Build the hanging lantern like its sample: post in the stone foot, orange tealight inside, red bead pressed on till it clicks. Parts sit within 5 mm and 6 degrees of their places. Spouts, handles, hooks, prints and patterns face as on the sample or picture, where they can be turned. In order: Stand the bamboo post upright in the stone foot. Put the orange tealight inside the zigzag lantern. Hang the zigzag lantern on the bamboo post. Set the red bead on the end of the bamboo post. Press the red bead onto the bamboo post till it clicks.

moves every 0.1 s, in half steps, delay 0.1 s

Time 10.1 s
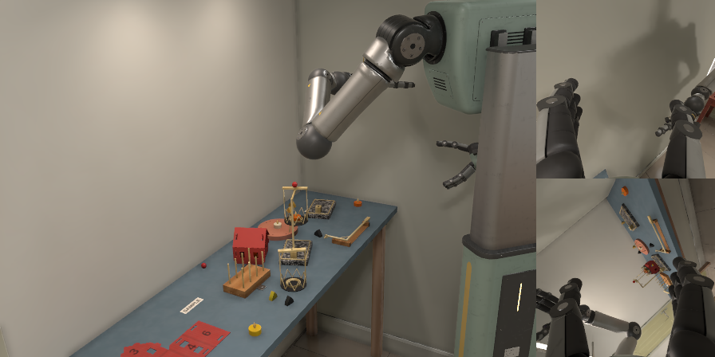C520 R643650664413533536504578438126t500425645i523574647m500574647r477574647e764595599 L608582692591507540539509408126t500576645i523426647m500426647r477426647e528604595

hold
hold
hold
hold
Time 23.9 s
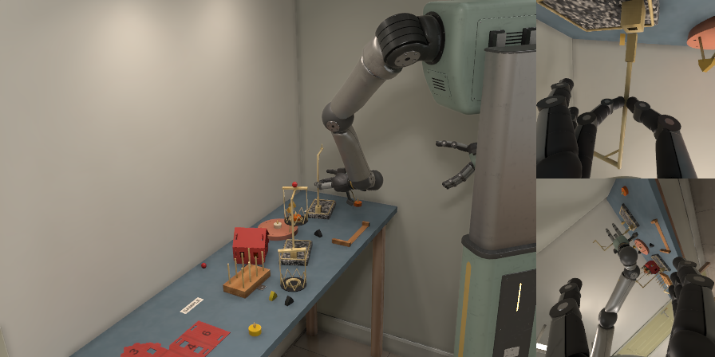C520 R642650664413533536504578438126t500425645i523574647m500574647r477574647e764595599 L543682716426525562436502423000t500510644i523421645m500492646r477421645e551599642

L502506499
L499508498499500498500
L500510497
L500508497
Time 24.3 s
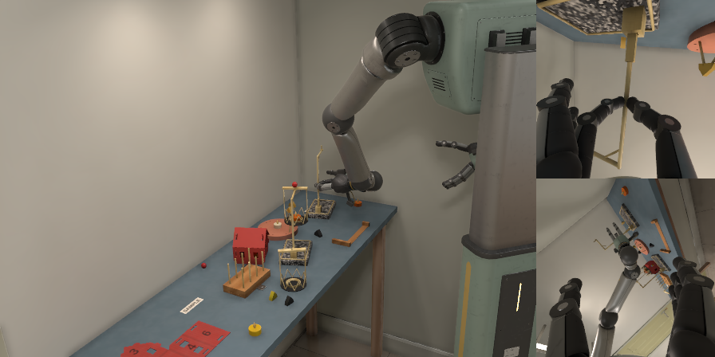C520 R642650664413533536504578438126t500425645i523574647m500574647r477574647e764595599 L543684717426526563436503423000t500510644i523421645m500492646r477421645e551600641

L500508497
L500512497t500474484m500541468
L500516497
L499518496
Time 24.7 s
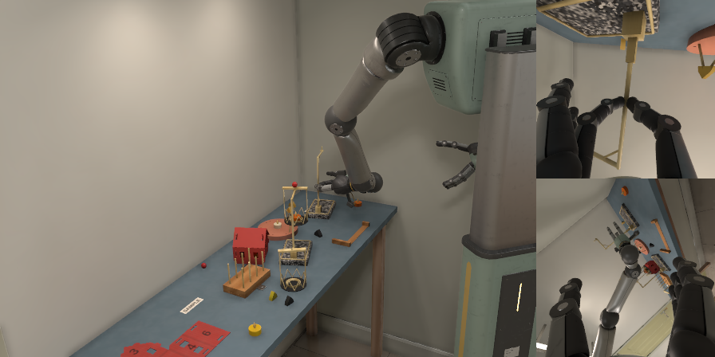C520 R643650664413533536504578438126t500425645i523574647m500574647r477574647e764595599 L544685717426526563436503423000t500510644i523421645m500492646r477421645e553601640

L497500500500500500500
L500498497499502498500t500473484m500541470
hold
L499496496500500500500
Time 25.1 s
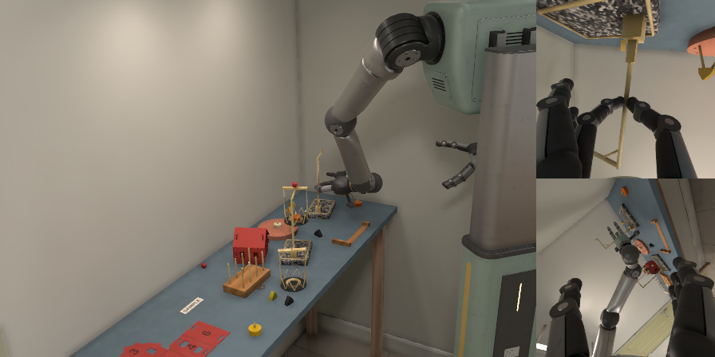C520 R642650664413533536504578438126t500425645i523574647m500574647r477574647e764595599 L543686717427526563435503424000t500510644i523421645m500492646r477421645e552601640

hold
hold
hold
L500500497
L500504497
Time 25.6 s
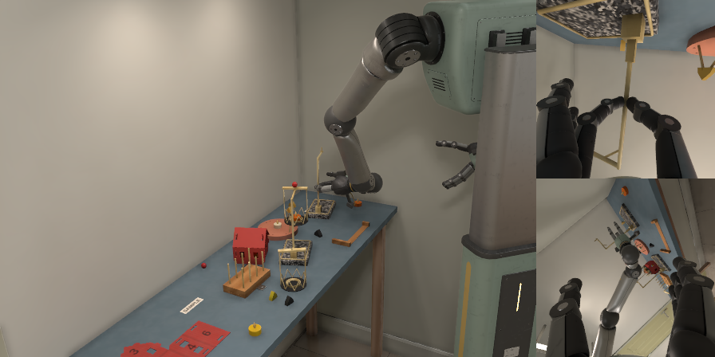C520 R642650664413533536504578438126t500425645i523574647m500574647r477574647e764595599 L544686717427526563436503424000t500510644i523421645m500492646r477421645e552601640

L500508497499502498500
L502512496499502498500
L501516494
L501520494
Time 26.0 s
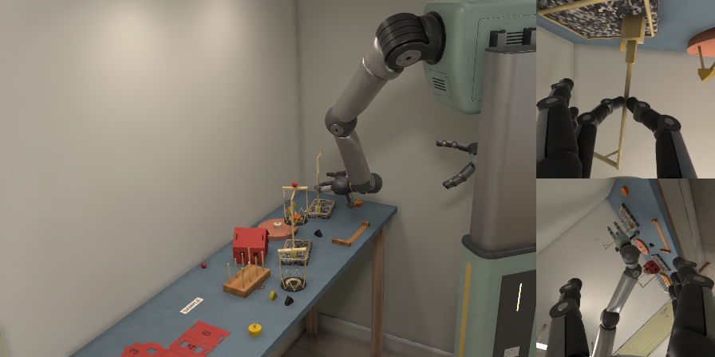C520 R643650664413533536504578438126t500425645i523574647m500574647r477574647e764595599 L543686717427526563436503424000t500509644i523421645m500492646r477421645e553602640

L502522496
L502520496499502498500
L502520496
L502522493
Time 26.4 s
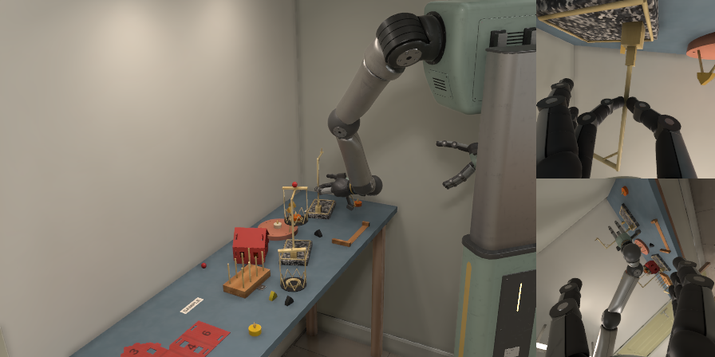C520 R643650664413533536504578438126t500425645i523574647m500574647r477574647e764595599 L543688717427526563435504424000t500509644i523421645m500492646r477421645e555603639

L502522493
L501520494
L502516496
L499498498500500500500
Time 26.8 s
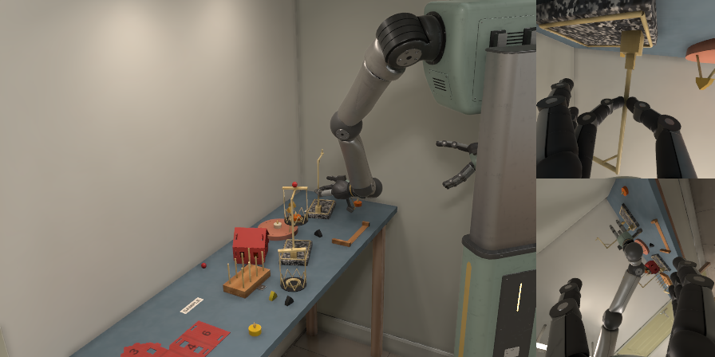C520 R643650664413533536504578438126t500425645i523574647m500574647r477574647e764595599 L544690716427526563435504424000t500509644i523421645m500492646r477421645e557605638

L500496497499500498500
hold
hold
hold
